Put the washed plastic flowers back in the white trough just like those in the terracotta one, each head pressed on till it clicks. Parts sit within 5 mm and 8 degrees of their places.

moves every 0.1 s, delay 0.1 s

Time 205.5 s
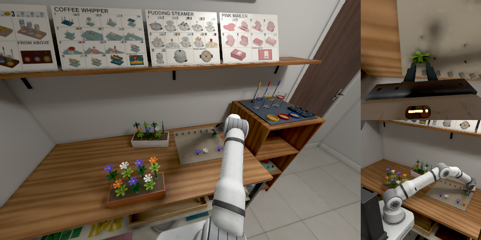C535 R573687459477587544412500453026e557590358

hold
hold
R500500500
R500500500500501500474
hold
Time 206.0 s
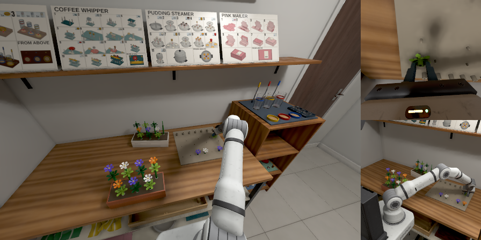C535 R573689459477587544412500453026e557591358

hold
hold
hold
hold
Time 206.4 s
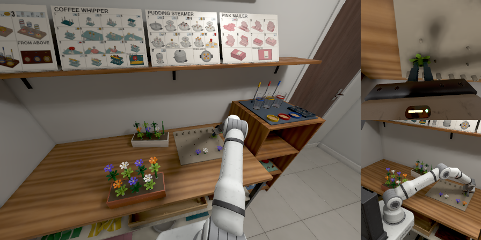C535 R573689459477587544411500454012e557591358

hold
hold
R500493500
R499484500
R491472499
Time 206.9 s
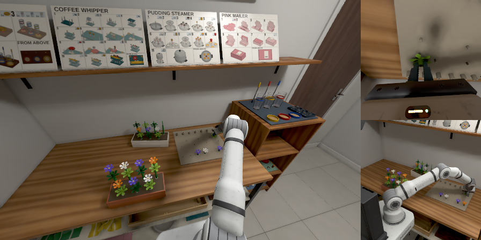C535 R573687459477587544411500454012e557590358

R480465498
R468463497
R460466497499501500500
R454469497
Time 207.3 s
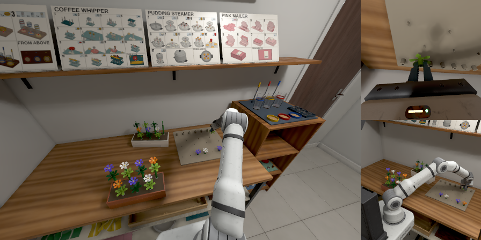C535 R563673459478587544411500454012e552580355

R453472496500501500500
R452474496500501500500
R451476496500501500500
R450477496500501500500
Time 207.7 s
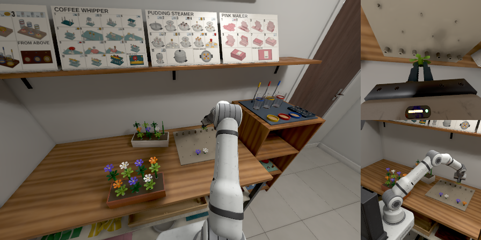C535 R543662457479587544410501456012e541568351

R450478496500502500500
R451478496500502500500
R450478496
R450478497500501500500
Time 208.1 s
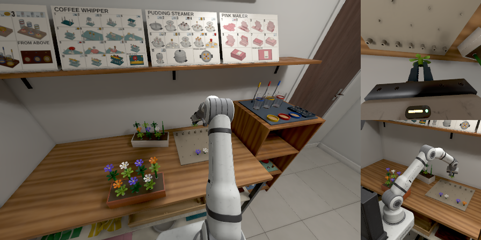C535 R523653456480587545409501458012e530560347

R450478497500502500500
R450478496500502500500
R450478496
R450478496500501500500
